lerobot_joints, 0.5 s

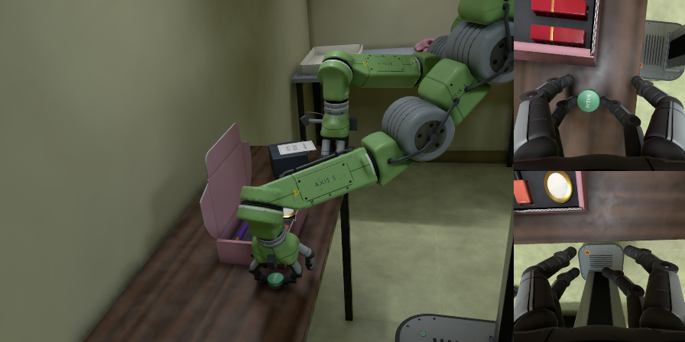R joints -30 -31 61 71 139 120 -100, 382 -19 130, 5 3 -100, -1 -100 -3, 69, tips 18 -41 147, 18 44 147, -18 11 146, -18 -41 147. L joints 29 -1 35 45 57 -110 9, 453 300 29, 3 -41 -91, -100 -7 0, 83, tips 19 54 147, 18 -45 147, -18 -40 147, -18 7 146. Torso joints 829. Base. Camera 200 1069 673, 31 -84 -44, -95 -29 -12
{"right_j1.pos": -30.5, "right_j2.pos": -30.9, "right_j3.pos": 60.5, "right_j4.pos": 70.8, "right_j5.pos": 139.5, "right_j6.pos": 119.8, "right_j7.pos": -99.5, "right_grip.pos": 55, "right_thumb_x.pos": 18.4, "right_thumb_y.pos": -40.8, "right_thumb_z.pos": 146.8, "right_index_x.pos": 18.4, "right_index_y.pos": 44.1, "right_index_z.pos": 146.8, "right_middle_x.pos": -18.4, "right_middle_y.pos": 11.0, "right_middle_z.pos": 146.4, "right_ring_x.pos": -18.4, "right_ring_y.pos": -40.6, "right_ring_z.pos": 146.6, "left_j1.pos": 29.2, "left_j2.pos": -0.7, "left_j3.pos": 35.2, "left_j4.pos": 45.4, "left_j5.pos": 57.3, "left_j6.pos": -110.3, "left_j7.pos": 8.5, "left_grip.pos": 66, "left_thumb_x.pos": 18.8, "left_thumb_y.pos": 54.2, "left_thumb_z.pos": 146.6, "left_index_x.pos": 18.4, "left_index_y.pos": -44.9, "left_index_z.pos": 146.6, "left_middle_x.pos": -18.4, "left_middle_y.pos": -40.3, "left_middle_z.pos": 146.9, "left_ring_x.pos": -18.4, "left_ring_y.pos": 6.7, "left_ring_z.pos": 145.7, "t1.pos": 828.7, "forward.pos": 0.0, "left.pos": 0.0, "turn_left.pos": 0.0}

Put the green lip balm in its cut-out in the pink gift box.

{"right_j1.pos": -30.4, "right_j2.pos": -30.9, "right_j3.pos": 60.5, "right_j4.pos": 70.8, "right_j5.pos": 139.5, "right_j6.pos": 119.8, "right_j7.pos": -99.6, "right_grip.pos": 55, "right_thumb_x.pos": 18.3, "right_thumb_y.pos": -40.8, "right_thumb_z.pos": 146.9, "right_index_x.pos": 18.4, "right_index_y.pos": 44.4, "right_index_z.pos": 146.9, "right_middle_x.pos": -18.4, "right_middle_y.pos": 10.6, "right_middle_z.pos": 146.3, "right_ring_x.pos": -18.4, "right_ring_y.pos": -40.7, "right_ring_z.pos": 146.5, "left_j1.pos": 24.4, "left_j2.pos": -5.2, "left_j3.pos": 47.5, "left_j4.pos": 47.2, "left_j5.pos": 64.1, "left_j6.pos": -121.6, "left_j7.pos": 21.6, "left_grip.pos": 66, "left_thumb_x.pos": 18.7, "left_thumb_y.pos": 53.6, "left_thumb_z.pos": 146.5, "left_index_x.pos": 18.4, "left_index_y.pos": -44.6, "left_index_z.pos": 146.6, "left_middle_x.pos": -18.4, "left_middle_y.pos": -29.1, "left_middle_z.pos": 145.9, "left_ring_x.pos": -18.4, "left_ring_y.pos": -1.9, "left_ring_z.pos": 142.0, "t1.pos": 828.7, "forward.pos": 0.1, "left.pos": -0.1, "turn_left.pos": 0.0}
